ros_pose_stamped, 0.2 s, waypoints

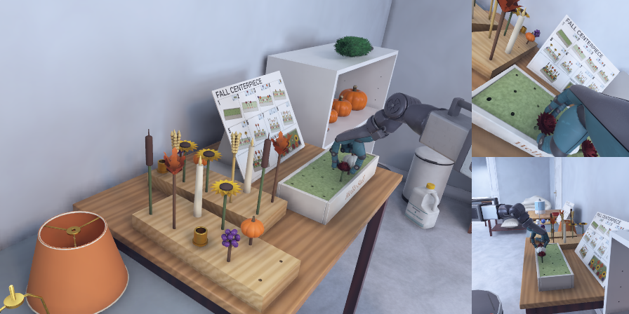R 472 -516 114, -1 -4 -100, 86 -50 1, 37, tips 15 19 122, 24 72 123, 6 71 124, -8 30 73, -17 31 65. Base. Camera 619 522 579, 14 -89 -42, -98 -19 9
pose: {position: {x: 0.4717, y: -0.5156, z: 0.1135}, orientation: {x: 0.867, y: 0.497, z: -0.014, w: 0.013}}
gripper: {position: 0.0372}
thumb: {thumb_x: 0.0148, thumb_y: 0.0191, thumb_z: 0.1220}
index: {index_x: 0.0239, index_y: 0.0715, index_z: 0.1234}
middle: {middle_x: 0.0064, middle_y: 0.0712, middle_z: 0.1236}
ring: {ring_x: -0.0081, ring_y: 0.0299, ring_z: 0.0726}
little: {little_x: -0.0175, little_y: 0.0311, little_z: 0.0651}
base: {forward: 0.0000, left: 0.0000, turn_left: 0.000}

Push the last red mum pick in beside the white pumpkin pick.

pose: {position: {x: 0.4715, y: -0.5156, z: 0.1129}, orientation: {x: 0.867, y: 0.497, z: -0.014, w: 0.013}}
gripper: {position: 0.0392}
thumb: {thumb_x: 0.0148, thumb_y: 0.0181, thumb_z: 0.1220}
index: {index_x: 0.0239, index_y: 0.0725, index_z: 0.1235}
middle: {middle_x: 0.0064, middle_y: 0.0722, middle_z: 0.1236}
ring: {ring_x: -0.0091, ring_y: 0.0299, ring_z: 0.0726}
little: {little_x: -0.0174, little_y: 0.0312, little_z: 0.0661}
